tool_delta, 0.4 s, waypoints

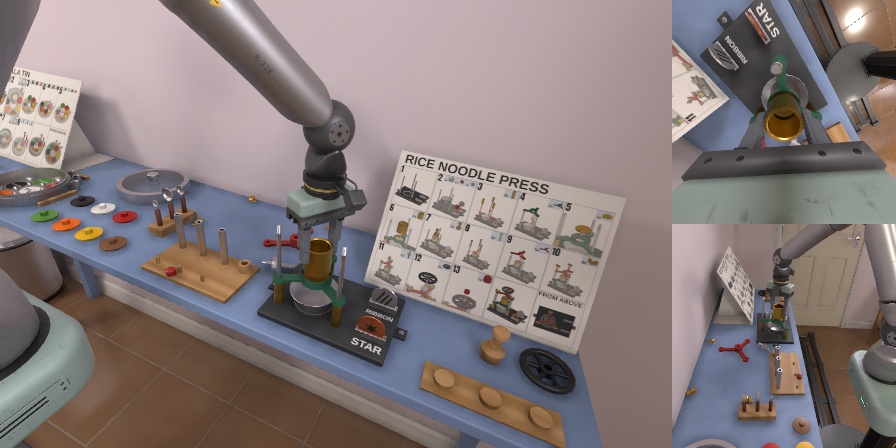R 1 355 492, -1 100 -1, -80 -1 -60, 50. Base. Camera 490, 5 51 86, 100 -9 0

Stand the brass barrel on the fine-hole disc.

R500500504500500500490
